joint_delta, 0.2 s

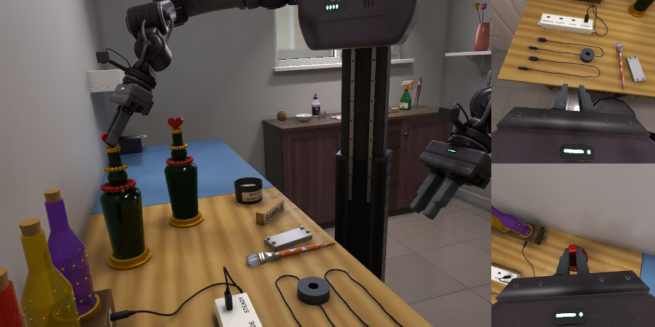R joints 71 71 -85 101 -54 -36 -44, 562 -403 288, 51 -25 -82, -44 -90 0, 11. L joints 52 72 -101 112 -8 -12 -118, 429 201 164, 46 -44 -77, -70 -72 0, 20. Torso joints 929. Base. Camera 1090 211 429, -84 -46 -27, -47 88 -6

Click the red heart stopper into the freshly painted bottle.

R498499499499503499499524 L500500500500501500500500 B500500500
